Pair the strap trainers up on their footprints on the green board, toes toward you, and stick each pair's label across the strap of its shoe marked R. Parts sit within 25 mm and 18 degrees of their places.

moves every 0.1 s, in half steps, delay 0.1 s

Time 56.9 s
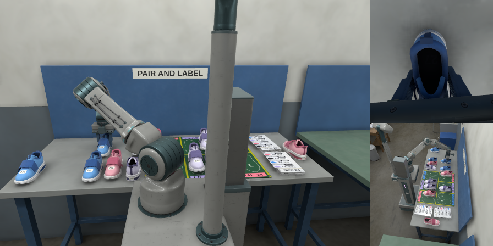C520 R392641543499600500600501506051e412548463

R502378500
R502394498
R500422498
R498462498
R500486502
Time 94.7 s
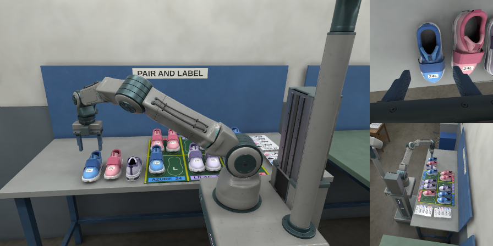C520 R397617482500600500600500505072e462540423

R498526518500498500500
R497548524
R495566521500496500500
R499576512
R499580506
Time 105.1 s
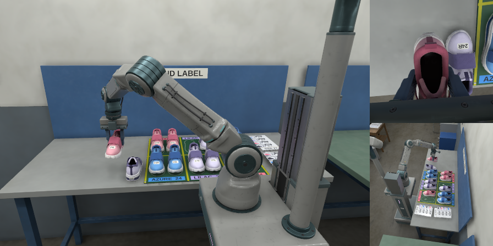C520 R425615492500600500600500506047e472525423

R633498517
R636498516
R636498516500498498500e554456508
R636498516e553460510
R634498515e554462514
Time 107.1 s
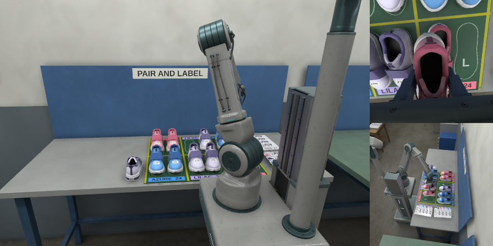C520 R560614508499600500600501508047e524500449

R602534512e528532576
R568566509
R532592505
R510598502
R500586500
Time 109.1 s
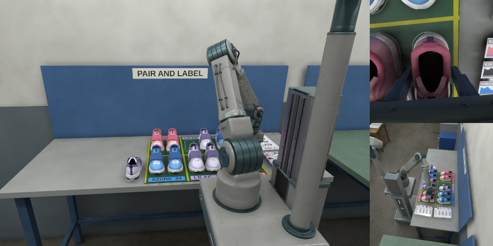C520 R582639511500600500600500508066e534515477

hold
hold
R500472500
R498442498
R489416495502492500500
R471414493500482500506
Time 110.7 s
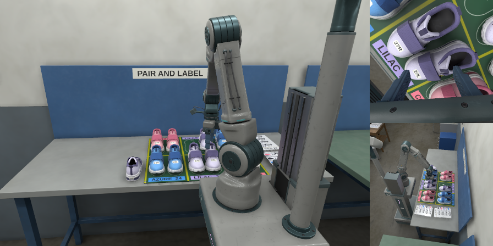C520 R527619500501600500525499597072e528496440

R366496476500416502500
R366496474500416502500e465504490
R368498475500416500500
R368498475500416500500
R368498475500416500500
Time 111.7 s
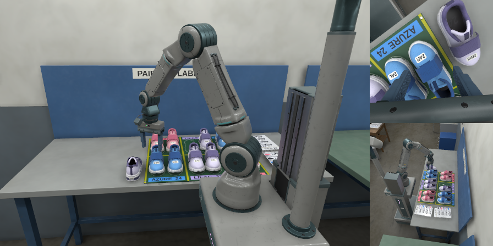C520 R460618487501600500405501532072e509501438

R403498483500440502500
R433498487500458502500
R468498495500478502500
hold
hold
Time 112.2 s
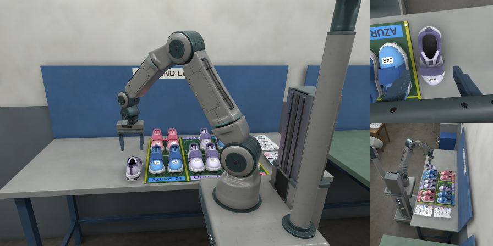C520 R442617484500600501400500492072e500506441

R500500500
hold
R500510498
R502528492500502500500
R503552488498504500500
R502568490
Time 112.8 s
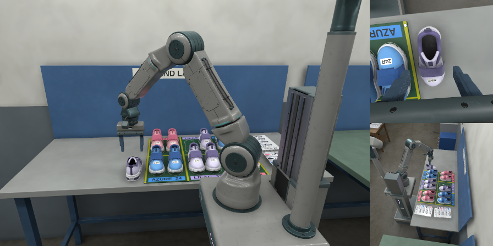C520 R442620483500600501400500493072e499507441

R501578496
R500578500e460534516
R500570500e462532512
R500552500e473524510
R500532500502500500466e485516511
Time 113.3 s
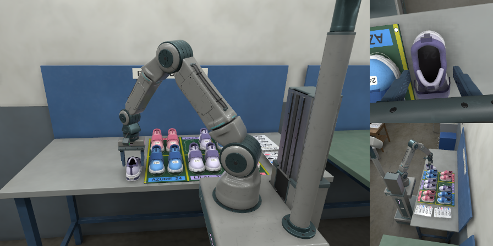C520 R443638482500600500400500494072e490514445

R502518500e492508507
R500508500500500500500
hold
hold
hold
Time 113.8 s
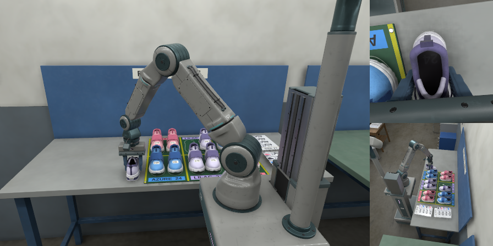C520 R443642482500600500400500494052e488516447

R500486498
R500456498
R500416500
R500384500
R500384500
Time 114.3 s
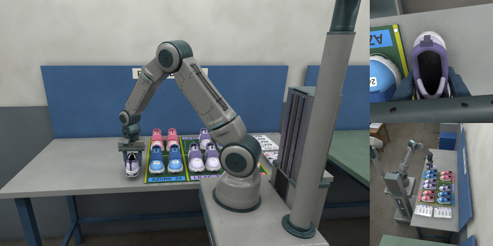C520 R443634482500600500400500494051e492512444

R500408498
R500444500
R500476500
hold
hold
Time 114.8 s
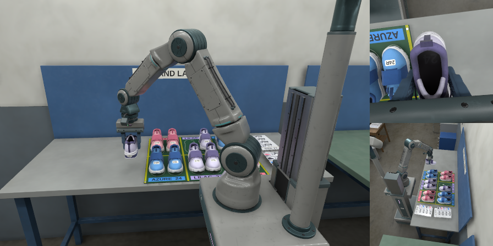C520 R443615482500600500400500494051e501505439

hold
hold
R516498518500524500500
R533498538500550500500
R552498559500576500500
R562498569500592500500
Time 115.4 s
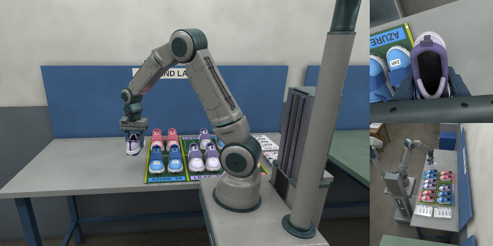C520 R447615487500600500401500516051e502505440

R569498577500602500500e500502508
R570498579500606500500
R570498579500606500500
R570498579500606498500
R572498580500604498500
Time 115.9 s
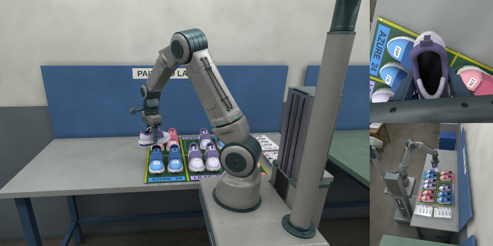C520 R464614506500600500451500587051e502506443

R570498579500604500500
R570498579500604500500
R570498579500606500500
R570498579500606500500e479530538
R570498579500606500500
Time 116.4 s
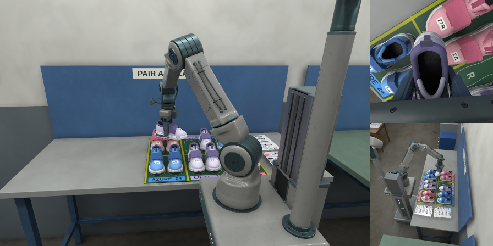C520 R482614526500600500541500591051e500510451

R570498579500604500500
R570498581500604500500
R575498584502600500500
R579504587502588500500
R569530575500556500500
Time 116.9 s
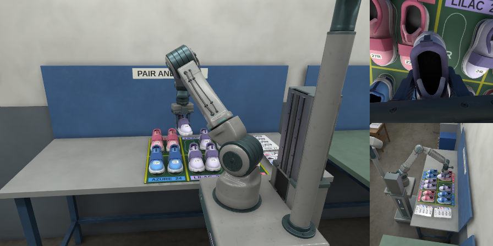C520 R500614547500600500597500525051e496520463

R551562556
R524590530e495554550
R508598512
R500590500
R498570500
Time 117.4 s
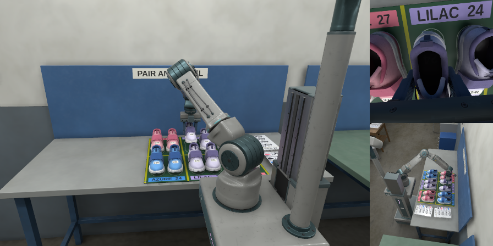C520 R509632557500600500600500509051e496533478

R500548500
R500532498500502500514
R500516498
hold
hold
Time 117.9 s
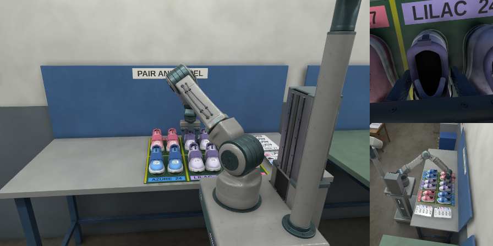C520 R509642557500600500600500508065e495538482

R500498500
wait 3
R500474500
R500446500
R504416499
R513406499
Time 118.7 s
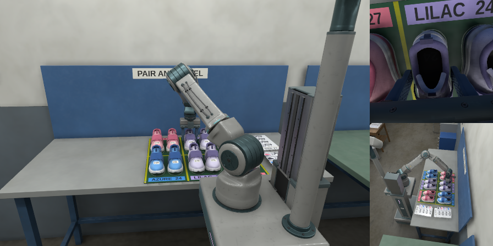C520 R509637557500600500600500508065e496536480

R535404500500498498500e518458475
R562410499501498496500
R591422498501498494500
R609434498499498494500
R619440498500498492500
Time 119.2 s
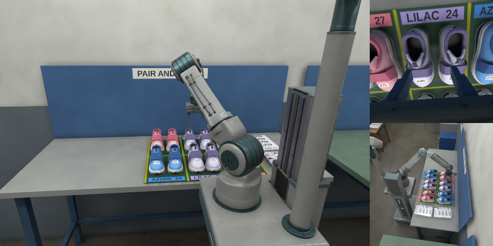C520 R520614557502600501600498509065e502525475

R619442500500498492500
R619442498502498492500
R619442498502498492500e544486506
R619440500502498492500e543490508
R619440500500498492500e546492512
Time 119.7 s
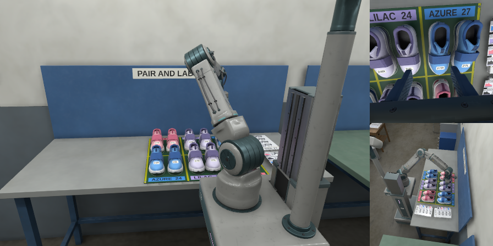C520 R550599557509600502599491511065e514519476

R621440498500498492500e552492514
R619442498502498492500e552496514
R617442497502498492500
R617440497502498492500
R615442499500498492500
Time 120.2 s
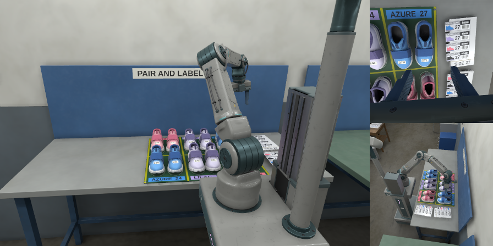C520 R580584556515599503598485513065e527517479

R609448500500498492500
R586460499501498494500
R558472499501498496500
R527484500
hold
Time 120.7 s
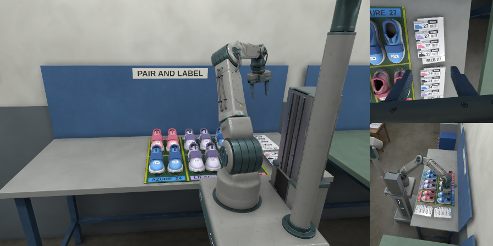C520 R604572556520598503597480514065e540519483

R502500500
hold
hold
hold
R498500500
R498506500
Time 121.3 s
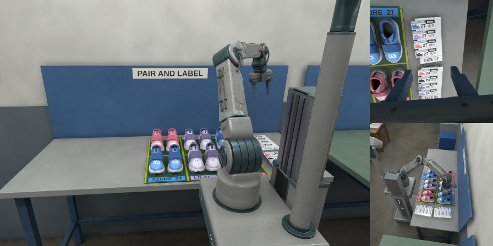C520 R605572556520598503597479515065e541519483

R500516500e496518501
R500528500e498532502
R500540500e498544502
R500548500e498544500
R500556500e498546502
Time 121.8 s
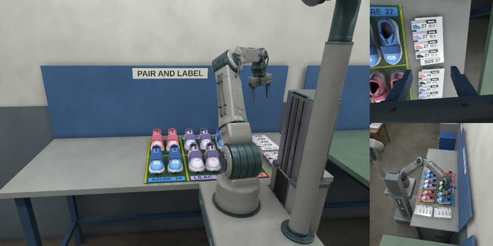C520 R605578556520598503597479515065e541524483

R500550500e498544500
R500544500e498542500
R500540500e500540498
R500538500e500540498
R500540500e500542500
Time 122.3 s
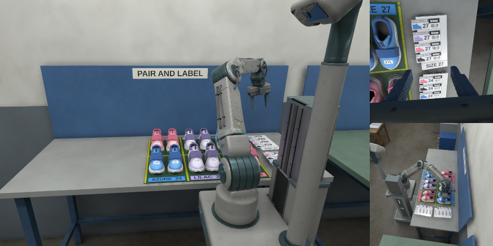C520 R605591556520598503597479515065e540535483

R500540498e498542500
R498540500e498542500
R500542500e500542498
R500544500e500544500
R500544500e500544500
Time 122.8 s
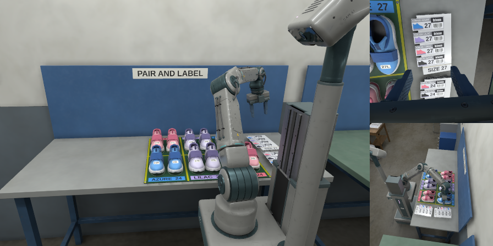C520 R605601556520598503597479515065e540546483

R500542500e500544500
R500540500e500542498
R500540498e500542500
R500542500e500542500
R500542500e500542500
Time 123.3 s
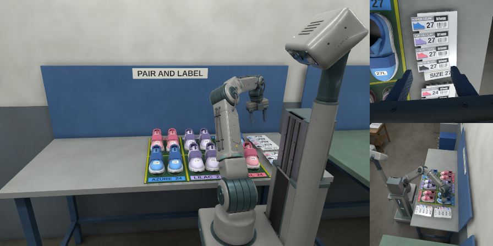C520 R605612556520598503597479515065e541557483

R500540500e500542500
R500530498e500542498
R500520500e502532498
hold
R500500500
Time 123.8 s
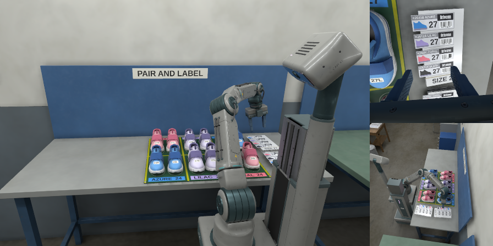C520 R605620556520598503597479515065e541567483

hold
hold
hold
R500524500
R500544500
R498552502
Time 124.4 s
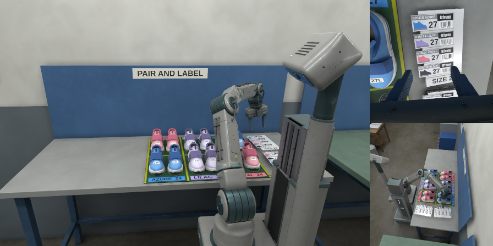C520 R605621556520598503597479515065e541567483

R498542502
R500526500
hold
hold
hold
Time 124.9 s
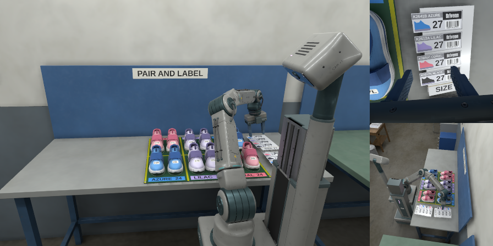C520 R605629556520598503597479515065e539568484

R504530501500502500500
R510560502
R512574503
R514558501
R514532501
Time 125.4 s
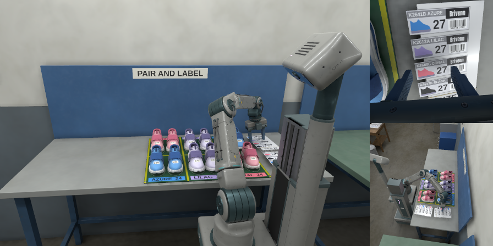C520 R607640557520598503597479514065e540571486

R518508502
R514486501
R512476501
R512474503
R516476502
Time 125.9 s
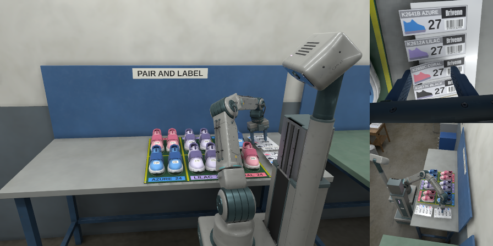C520 R610640557520598503597480514065e542572488

R518482502
R516484502500500498470
R510492502
R504496501
hold
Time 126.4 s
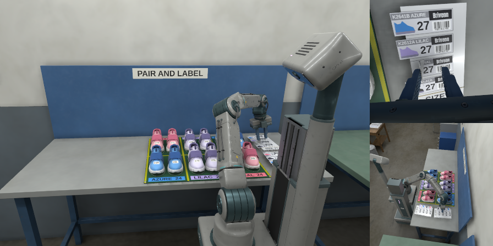C520 R614636558521598503597479514035e545572488

R498502500500500502488
R490512498499500506500
R482524496497500512500
R480528496499500514500
R484524498499500514500
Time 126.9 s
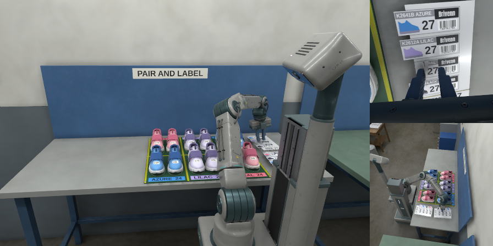C520 R612639557516599502598484514023e545572488

R492514500
R500510502499500504497
hold
R502508500
hold
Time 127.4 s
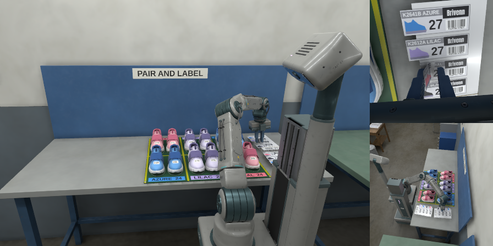C520 R610641557510599502598490514020e547573489

hold
hold
hold
R502502500500500500480
hold
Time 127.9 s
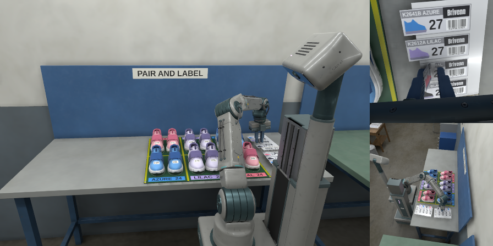C520 R610641557510599502598489514019e547573489

hold
hold
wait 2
R506486501500502490500e484502500
R512468503502502482500e472496496
R523456505508500473500
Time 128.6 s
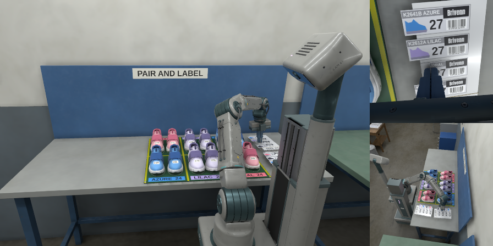C520 R611640557514599502598486513000e546573489

R536454506513500468500
R537448508521502470500
R529432508524502475500
R518408504520502484500
R502390500510502490500
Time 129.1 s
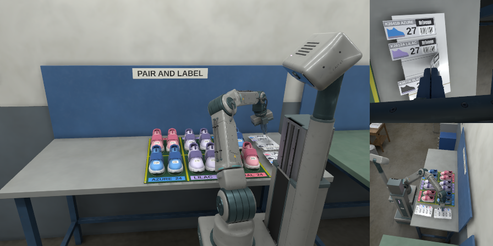C520 R618625559537592516592462508000e539568484

R476386497505502497500
R447400490504500499500e473472465
R411438484506500499500e443466452
R384474478509502498500e420464437
R370498477509504498500e416468428
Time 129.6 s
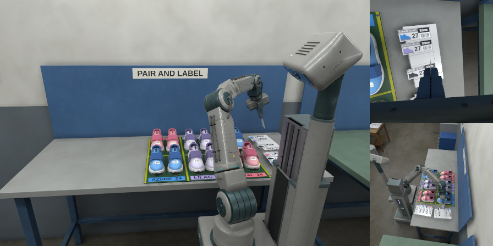C520 R606603557539589521591459505000e533560475

R370502475509502498500e420474427
R370502477508502500500
R370502477508502500500
R368502477508502500500
R370502477506502499500
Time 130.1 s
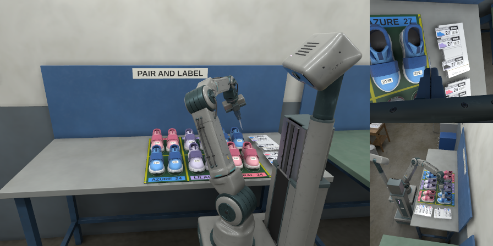C520 R573603551541587528590457500000e514553456

R368500477509502498500e433506440
R370500477509504498500e431512444
R368500477509502498500e434516446
R370502477508502500500e439520450
R370502477508502500500
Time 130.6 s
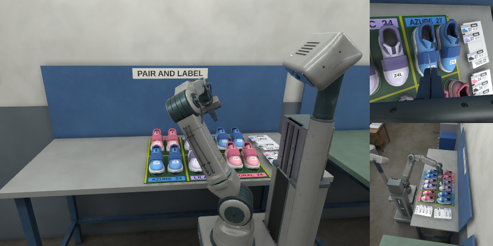C520 R540603545543584534590456494000e498555440

R368500477508502500500
R370500477508502500500
R370500477509502498500
R370500477509502498500e446540467
R370500477508502500500e447544472
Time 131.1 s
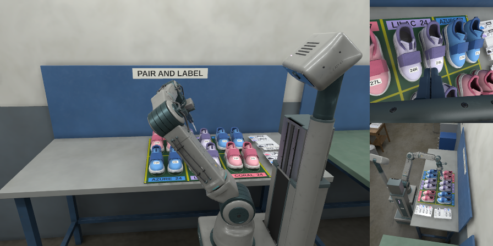C520 R507603539545580540589456489000e484562428

R370500477508502500500
R370500477508502500500
R370500477508502500500
R373506480508502500500
R388530496508502500500
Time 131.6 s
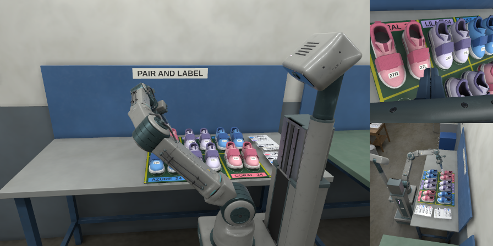C520 R474603533546577545588456484000e473572423

R411554515506500499500e460558524
R447560527
R478548526502500500500
R497526516
R501510506
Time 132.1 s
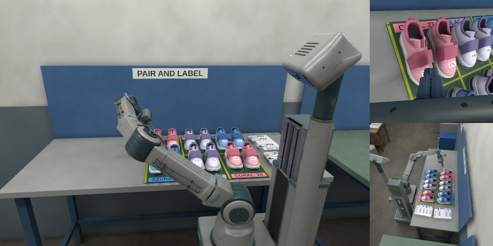C520 R458614536547575548588456481000e465584427

hold
hold
hold
R502518519500502492500
R502536535501500488500
R500540537499492504500
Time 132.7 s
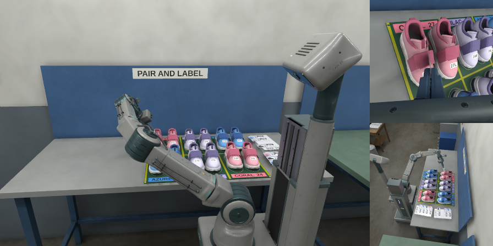C520 R458615538548574548588455481000e464585429

R499524522498482528500
R501510513496476544500
R497512512496472546500
R498512510496474544500
R498514510497476540500e557434500
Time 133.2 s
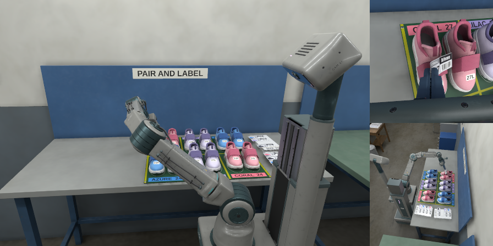C520 R458622544524583551597475496000e470577429

R496514509496478538500e559440509
R496512507496478536521e564444516
R499506504497486524500
R500502502500494510500
hold
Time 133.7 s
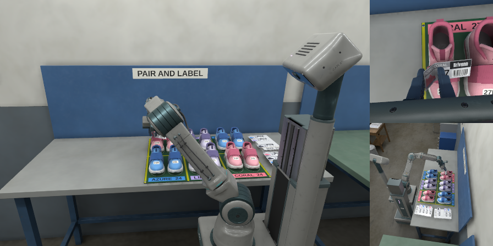C520 R458625546489586549599505514021e484562432

hold
hold
hold
R497504503500500500487
R494508507
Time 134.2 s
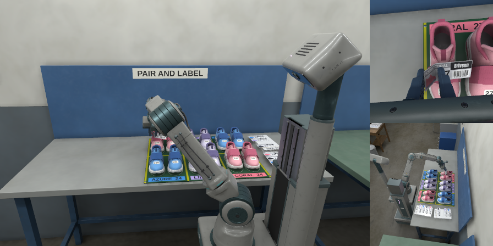C520 R457625546488586550599506514021e485562432

R494508507
R497504503500500500497
hold
R500502500500500500507
hold
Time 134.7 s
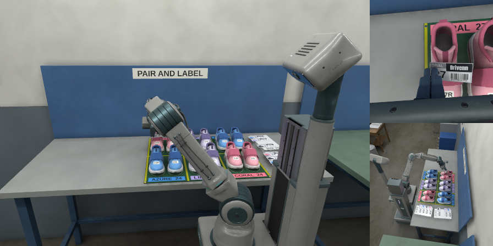C520 R457627547488586550599506514000e484563433

hold
R500502502
hold
hold
hold
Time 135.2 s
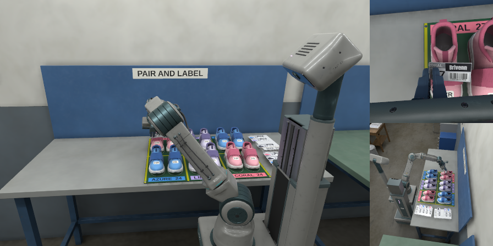C520 R457627547488586550599506514004e484563433

hold
R500502500
hold
hold
hold
hold
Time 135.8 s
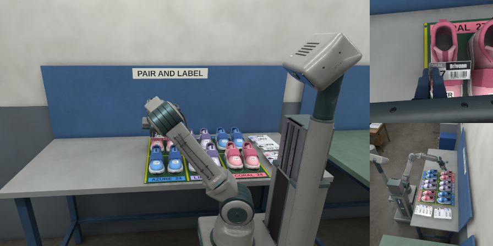C520 R457627547488586550599506514004e484563433

R500502502
hold
hold
R500496500
R500490498
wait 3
